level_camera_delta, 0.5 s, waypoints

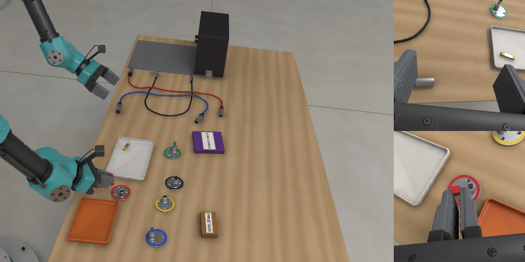R -179 875 857, 70 59 41, 49 1 -87, 7. L -232 814 1252, 84 51 -19, -19 -5 -98, 94. Camera 949, 6 62 79, 100 -9 0

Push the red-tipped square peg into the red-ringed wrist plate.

R499509494498516502493 L500500500
